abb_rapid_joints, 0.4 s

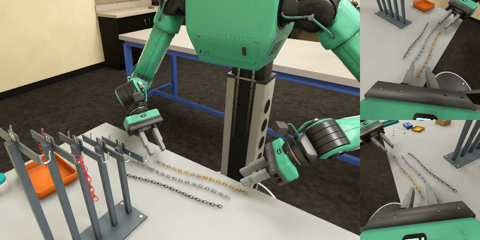R joints 9 28 -33 119 -125 61 -30, 467 -35 902, 27 76 -59, 94 -33 1, 30. L joints -16 47 -4 125 -104 55 -43, 427 238 907, 37 -69 -62, -88 -47 -1, 30. Torso joints 716. Base. Camera 932 425 1363, -69 -54 -49, -61 79 -2
T_ROB_R: MoveAbsJ [8.7,28.1,-32.6,119.3,-124.9,60.6,-30.4], vmax, fine, tool0;
T_ROB_R: g_MoveTo 30.5;
T_ROB_L: MoveAbsJ [-15.7,46.9,-4.0,125.5,-104.3,55.2,-43.2], vmax, fine, tool0;
T_ROB_L: g_MoveTo 30.2;
Set_torso [716.1];
Set_base [0.0,0.0,0.0];

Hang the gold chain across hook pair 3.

T_ROB_R: MoveAbsJ [7.9,27.8,-33.2,117.6,-125.1,58.9,-32.1], vmax, fine, tool0;
T_ROB_L: MoveAbsJ [-16.6,45.9,-4.9,124.0,-105.0,53.8,-44.8], vmax, fine, tool0;
Set_base [0.1,0.0,0.0];
